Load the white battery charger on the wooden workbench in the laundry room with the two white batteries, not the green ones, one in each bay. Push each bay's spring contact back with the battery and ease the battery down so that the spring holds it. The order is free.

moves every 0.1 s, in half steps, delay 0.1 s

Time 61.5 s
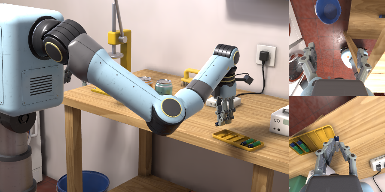C517 R567640630504599516466486593012e517617566 L423660789501600500578500437104e381619722

R493494553514570505500
R493496553511570504500
R493498553510570503500
R495500552510570503500
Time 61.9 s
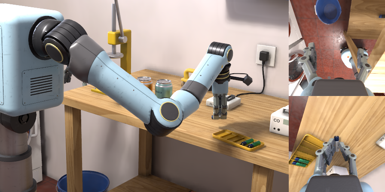C517 R566639642510597521517477596012e515622576 L423660789501600501578500437104e381619722

R493500550510570503500
R493500550511570504500
R492498552511570504500
R492498552512570506500
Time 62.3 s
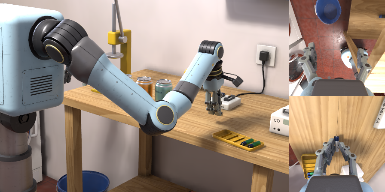C517 R565639653518596521562473573012e511627589 L423660789501600501578500437104e381619722

R492500552512568506500
R493500550512568509500
R493500550511568511500
R491500550511568514500
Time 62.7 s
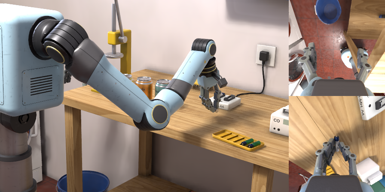C517 R563639664522596519591473532012e506628604 L423660789501600501578500437104e381619722

R491502550509570515500
R491502550508570517500
R491504550506570518500
R491506550505568519500
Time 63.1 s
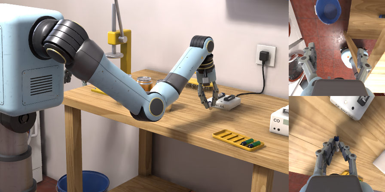C517 R561639675517597514597485481012e504624617 L423660789501600501578500437104e381619722

R491506547503566520500
R492516536499552518500
R493532518494530515500
R495540504491512512500
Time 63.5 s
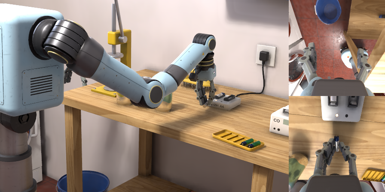C517 R560642684508599508582498443012e504617626 L423660789501600501578500437104e381619722

R497530500490504510500
R499516498492500506500
R499506498
hold
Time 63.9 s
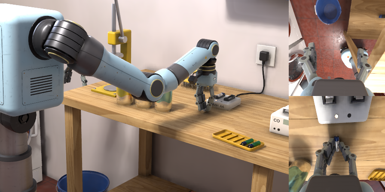C517 R560647684502600502580499440012e504614628 L422660789501600500578500437104e381619722

hold
R498500497508500497510
R498496497515500491507
R496494495525500480500
